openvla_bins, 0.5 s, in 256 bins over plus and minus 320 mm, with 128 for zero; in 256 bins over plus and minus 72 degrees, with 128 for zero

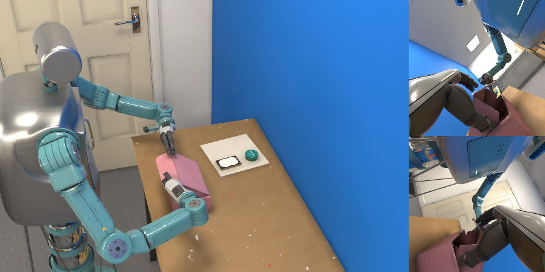R -101 191 1851, 0 11 99, -64 -77 9, 82, tips 15 -1 125, 22 97 126, 4 95 125. L -129 71 1997, 22 95 -23, -7 25 97, 82, tips 15 2 124, 21 -95 126, 4 -95 125. Base. Camera 2183, 0 -80 -60

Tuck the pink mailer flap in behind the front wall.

127 132 128 140 125 139 231 128 127 128 128 129 128 128 129 128 131 131 133 120 94 126 231 128 129 128 128 127 128 128 127 128 128 128 128
